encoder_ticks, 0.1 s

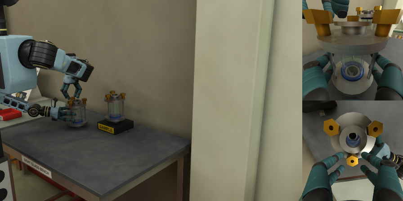R joints 66 -2 -70 64 -120 96 80, 498 57 175, 0 1 -100, -94 34 1, 39, tips 18 -27 131, 19 27 131, -19 27 131, -19 -28 131. L joints 19 39 -67 89 -143 -16 -91, 470 23 74, 62 -77 -17, -78 -62 0, 84, tips 19 49 131, 19 -51 132, -19 -51 132, -19 50 132. Torso joints 840. Base. Camera -738 -1191 617, 84 48 -27, 50 -87 0
2800,2022,1249,2775,680,3139,2961,39,18,-27,131,19,27,131,-19,27,131,-19,-28,131,2263,2491,1283,3061,426,1864,1007,84,19,49,131,19,-51,132,-19,-51,132,-19,50,132,840,0,0,2048

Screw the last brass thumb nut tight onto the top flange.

2790,2041,1252,2803,688,3094,2887,39,19,-28,131,19,27,131,-19,27,131,-19,-28,131,2261,2491,1286,3064,428,1868,1005,69,19,30,132,19,-19,131,-20,-22,131,-19,24,131,840,0,0,2048
